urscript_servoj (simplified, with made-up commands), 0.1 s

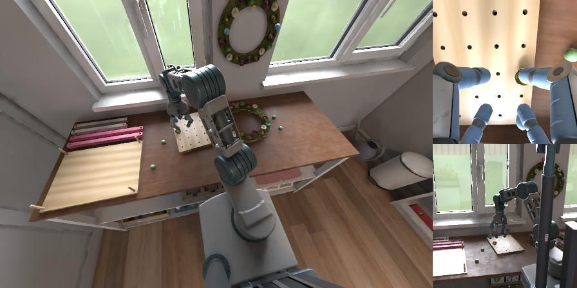R joints -13 -13 31 89 0 60 -26, 613 222 877, 1 0 -100, 63 78 0, 62, tips 0 -40 157, 40 0 157, 0 40 158, -40 0 158. Torso joints 529. Base. Camera 10 148 1490, 56 -12 -82, -21 -98 0
servoj([-0.2183, -0.2288, 0.5339, 1.5515, 0.0055, 1.0517, -0.4473])
rq_move(157)
set_thumb([0.000, -0.040, 0.157])
set_index([0.040, 0.000, 0.157])
set_middle([0.000, 0.040, 0.158])
set_ring([-0.040, 0.000, 0.158])
set_torso([0.529])
set_base([0.000, 0.000, 0.0000])

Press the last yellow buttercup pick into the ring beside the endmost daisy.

servoj([-0.2588, -0.2381, 0.5752, 1.5150, -0.0023, 1.0509, -0.4089])
set_thumb([0.000, -0.041, 0.157])
set_middle([0.000, 0.040, 0.157])
set_ring([-0.041, 0.000, 0.157])
set_base([0.000, 0.000, -0.0002])
